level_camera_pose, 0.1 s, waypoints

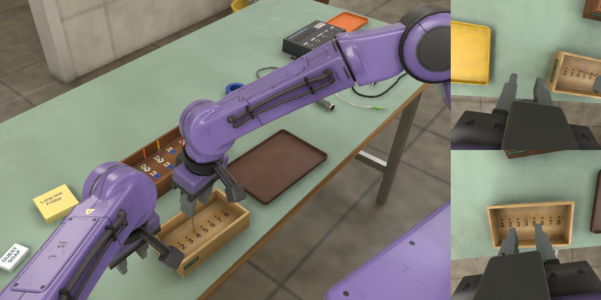R -65 629 581, -16 98 13, 63 0 78, 30. L -166 618 451, -12 96 24, 71 -9 70, 30. Camera 734, -1 65 76, 100 1 0
R484657395484598513563500578030 L459654363488596524571491570030

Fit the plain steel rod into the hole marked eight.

L458654363
